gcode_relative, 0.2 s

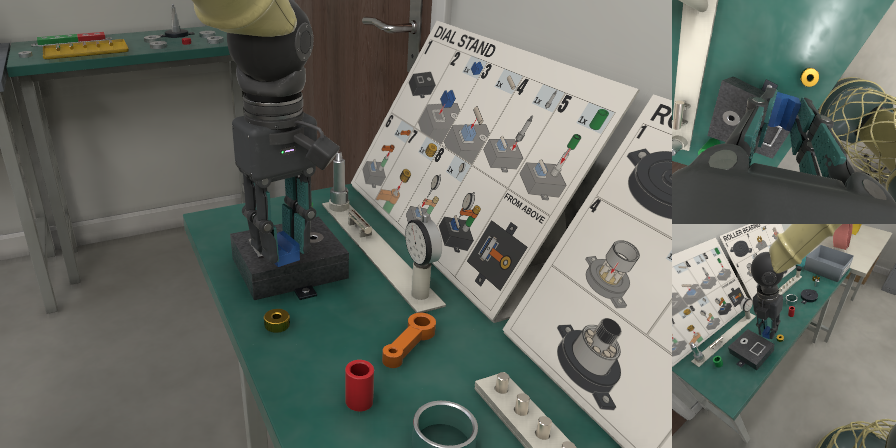R 683 -117 91, -1 0 -100, -99 -10 1, 30. Camera 450 -730 460, 39 79 -48, 89 -45 -1

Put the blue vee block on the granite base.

G91 G1 X6.3 Y43.0 Z-2.5 A-0.2 B-0.3 C-7.0 S23.9
